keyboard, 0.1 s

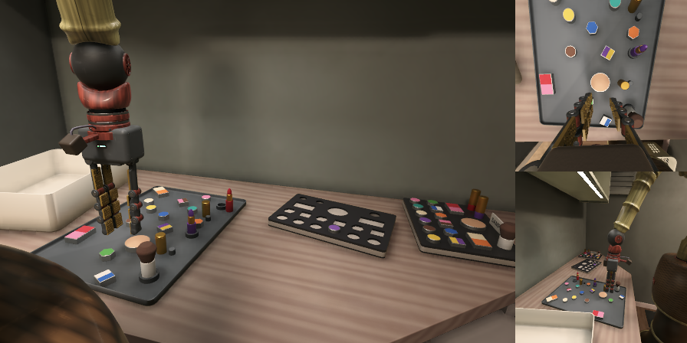R -245 271 513, 1 100 0, 98 -1 -22, 36. Base. Camera 350, 1 31 95, 100 -2 0

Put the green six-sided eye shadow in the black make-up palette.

> a9 f7 s2
